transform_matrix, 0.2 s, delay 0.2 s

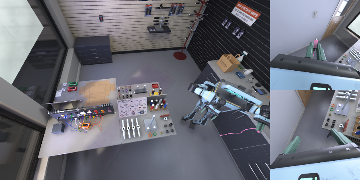R 478 -182 478, 63 -20 -75, -31 -95 0, 108. L 489 176 653, 90 0 -44, 1 -100 1, 12. Base. Camera 1323 -640 1642, -50 -28 -82, -53 85 3
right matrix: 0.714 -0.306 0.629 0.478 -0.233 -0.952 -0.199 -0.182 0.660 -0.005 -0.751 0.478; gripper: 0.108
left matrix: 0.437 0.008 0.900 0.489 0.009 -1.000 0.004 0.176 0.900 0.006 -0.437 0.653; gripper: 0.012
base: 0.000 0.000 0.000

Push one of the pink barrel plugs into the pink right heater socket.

right matrix: 0.714 -0.306 0.629 0.478 -0.233 -0.952 -0.198 -0.182 0.660 -0.005 -0.751 0.477
left matrix: 0.436 0.007 0.900 0.489 0.008 -1.000 0.004 0.176 0.900 0.006 -0.437 0.653; gripper: 0.000
base: 0.002 0.002 -0.003
